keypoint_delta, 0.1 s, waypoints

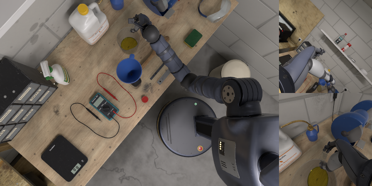R -21 1075 433, -52 86 3, 29 14 95, 42, tips 15 18 124, 24 74 126, 6 75 125, -10 40 65, -22 39 59. L 97 508 -250, -14 8 99, 99 7 14, 96, tips 15 12 123, 21 -106 124, 4 -106 125, -13 -107 122, -28 -104 102. Camera 1198, 1 100 7, 100 -1 0

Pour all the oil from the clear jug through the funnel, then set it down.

R500499500505502514496497484t503533490i498485496m499485495r500500498l501500498 L500500499
